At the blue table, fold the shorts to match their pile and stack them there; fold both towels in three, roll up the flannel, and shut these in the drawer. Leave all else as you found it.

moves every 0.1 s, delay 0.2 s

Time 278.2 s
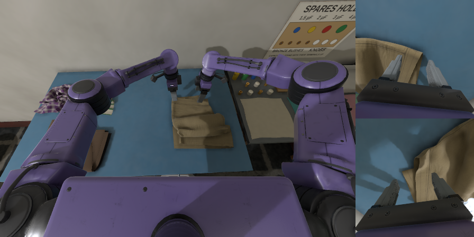C562 R532648366486599494503495400080e587562307 L499648366510599489498511599060e436581312 E500562

R500512500 L500512500
R500512500e499508501 L500513500
R500511500e501510500 L500512500
R500508499e500508501 L500508499
hold
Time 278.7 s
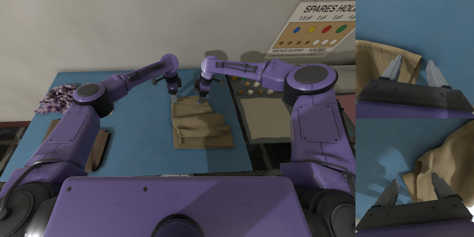C562 R532653366486599494503495400080e586565308 L499653367510599490498511599060e437584311 E500562

hold
hold
L500500500
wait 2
R501499500 L500500500
hold
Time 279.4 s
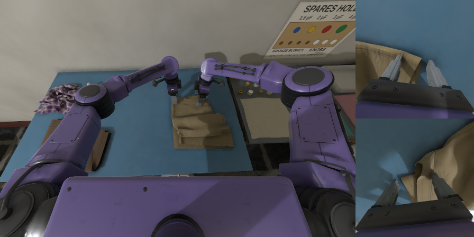C562 R532655366486599494503495400080e586567308 L499655367510599490497510599060e437585311 E500562

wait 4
R499501500
R499502500
hold
R500502499
R500502499
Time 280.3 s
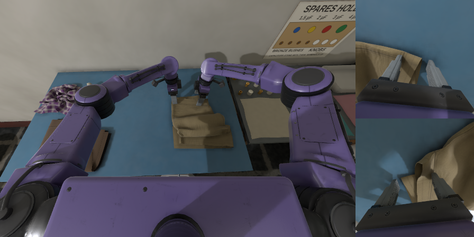C562 R532655366486599494503495400080e586567308 L499655367510599490497510599060e437585311 E500562

R500503499
R500502500500500500494
R500502502
R500501503500500500494
R499500504
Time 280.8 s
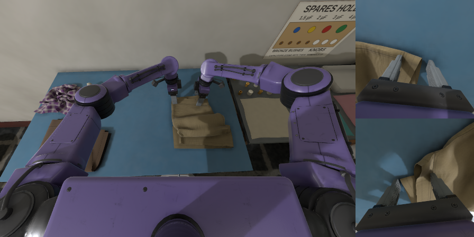C562 R532656366486599494503495400074e586567308 L499655367510599490497510599060e437585311 E500562

R499500504500500500490
R499501505500500500490
R500502505500500500495
R500501505
R500501505501500500490
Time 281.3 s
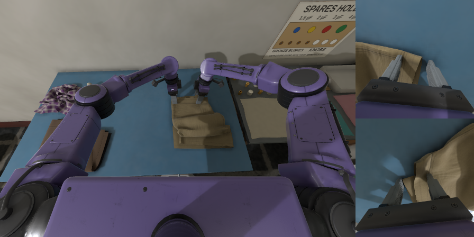C562 R532656368486599494503494400058e585568309 L499655367510599490497510599060e437585311 E500562

R500501505
R500502505
R500502504
hold
hold
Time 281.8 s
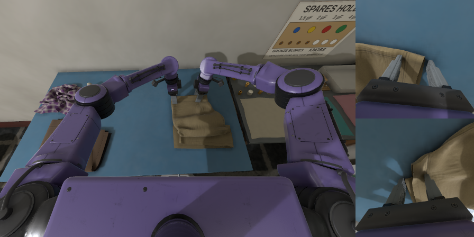C562 R532656370486599494503495400047e583569309 L499655367510599490497510599060e437585312 E500562

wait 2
R500502500499500500500 L500501500
R500503500 L500502500
R500503500498501500500 L500503500
R500503500498500500500 L500504500
R500503499497500500500 L501504500
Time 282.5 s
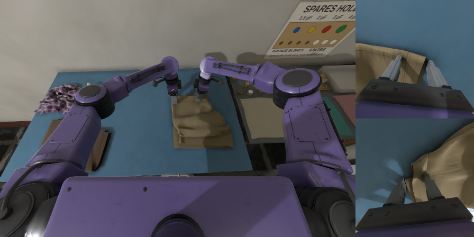C562 R532657370486599493503494400047e583569310 L499655367510599490497510599060e437585312 E500562

R500503499497500500500 L501505500
R500503499497500500500 L501505500
R500503499497500500500 L500505500
R500504498497500500493 L500505500500500500494
L500504500
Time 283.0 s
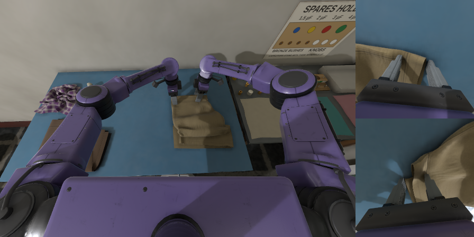C562 R532657370486599490502490401047e581570310 L499656367510599490497510599060e438585312 E500562

hold
hold
R500504498499500500493 L500503500499500499490
L500503500499500499490
L500503500
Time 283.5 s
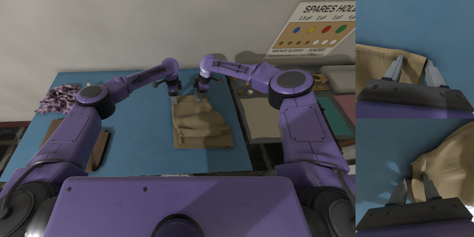C562 R532657370487598488502489401034e580571311 L499657367510599491497509600045e438585312 E500562

hold
R500504498499500500494 L500503499499500500490
R500504497 L500504499499500500490
L500503500500500500503
hold
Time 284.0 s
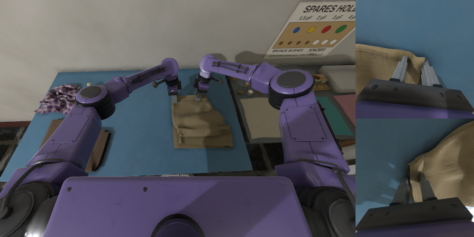C562 R532657370487598488502488401029e580571311 L499657367511599490498510599035e438586312 E500562

R500503500499500500493 L500504501500500500490
R500504499 L500504501500500500490
hold
hold
R500504500500500500494 L500504501500500500490
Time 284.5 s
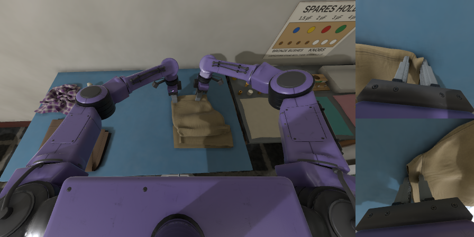C562 R532657369486598487502488401022e580571311 L499657367511599490498510599029e438586312 E500562

L500503501500500500490
R501504500 L500504501
R500501501 L500501501500500500503
hold
hold
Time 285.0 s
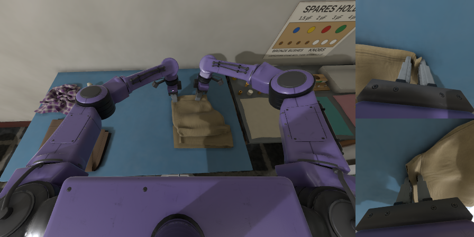C562 R532656369486598487502488401017e580571311 L499657367511599490498510599024e438585312 E500562

hold
hold
R500495500500500500492 L500496500500500500490
R500489499500500500492 L500490500500500500490
R501483498500500500495 L500484499500500500492
R501481497500500500495 L500481499500500500493
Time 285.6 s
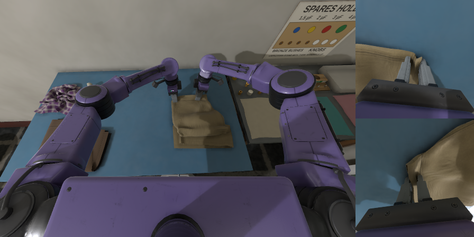C562 R531656369486598487502487401010e580570310 L499656366511599490498510599015e437585312 E500562

R501479497 L499481498500500500495
R500479497 L499481499500500500495
R500479497 L499482499
R500480497 L500482499
R501480497 L500482499e496494500
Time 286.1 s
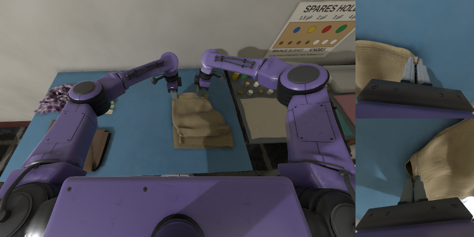C562 R532648368486598487502488401007e583565309 L499649366511599490498510599009e435581312 E500562

R501480497 L500482498
R500479497 L500482499
R500481497e504492498 L499483499
R500486498e504496498 L499487499
hold
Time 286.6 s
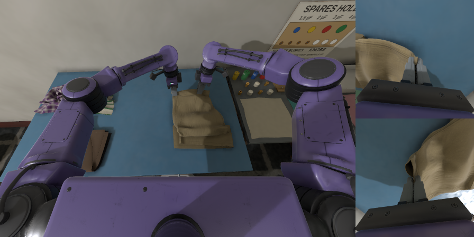C562 R532640366486598487502488401007e585559308 L499641365511599490498510599009e433578312 E500562

hold
hold
hold
hold
R501491496 L500491496
R501482493 L500482493
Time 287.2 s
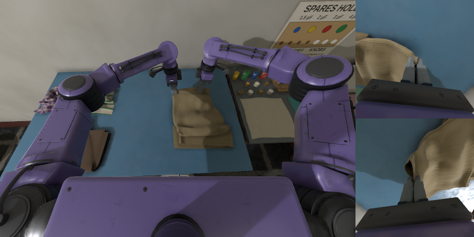C562 R532636366486598487502487401007e586558307 L499638365511599490498510599009e433576312 E500562

R501474490 L500474490
R500472489 L500473489
R500473489 L500473489e492488499
R500473489e504489497 L500474490e493489499
R501473489e508486493 L501474490e494489499
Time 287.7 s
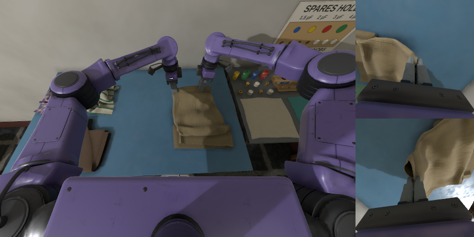C562 R532629363486598488502488401007e589554306 L499631363511599490498510599009e430572312 E500562

R501473489 L500474490
R501473489 L501473489
R500475490 L500474489
R500482493 L500482493
hold
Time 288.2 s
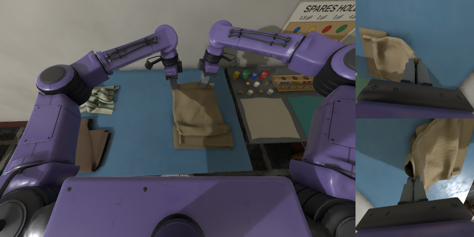C562 R532619359486598488502488401007e592547302 L499621359511599490498510599009e427566311 E500562

R500497499 L500498499
hold
L500500500
hold
hold
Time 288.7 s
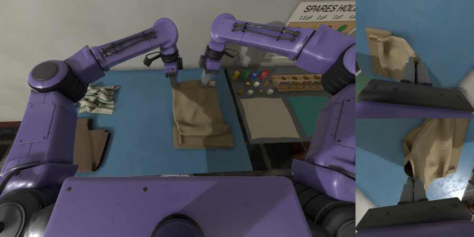C562 R532613357486598487502487401007e593545301 L499615356511599490498510599009e426563311 E500562

hold
L500499500
hold
L500499499
hold
hold
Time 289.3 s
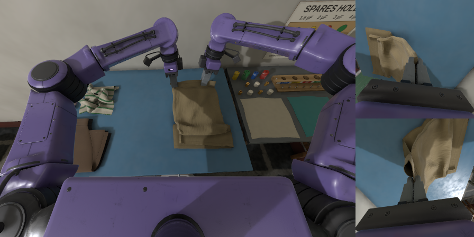C562 R532613357486598487502487401007e593545301 L499615356511599490498510599009e426563311 E500562

L500500500
hold
R500498500 L500498500
R500492500e501494500 L500492500e500495500
R500483500e501485500 L500484500e500486500
R500474500e501476500 L500474500e500477500
R500468499e500470499 L500468499e500470500
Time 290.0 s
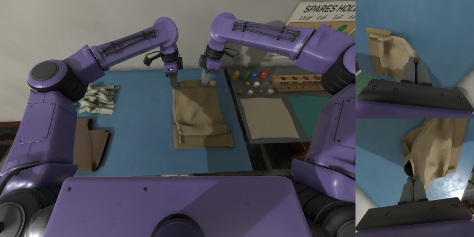C562 R532613357486598487502487401007e593545301 L499615356511599490498510599009e426564311 E500562

R500467499e500470499 L500467499e500469500
R500469499e500471499 L500469499e500470500
R500472500e500473500 L500472500e500473500
R500472500e500473500 L500472500e500473500
R500473500e500473500 L500474500e500474500
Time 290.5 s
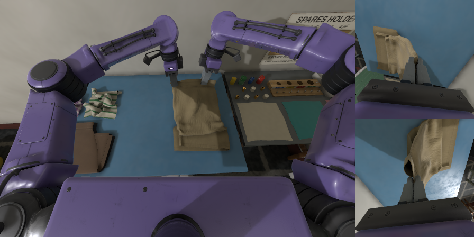C562 R532612357486598487502487401007e593545301 L499613356511599490498510599009e426564311 E500562

R500475500e500474500 L500475499e500474500
R500480500e500477501 L500481499e500478500
R500488500e500485501 L500488500
hold
hold
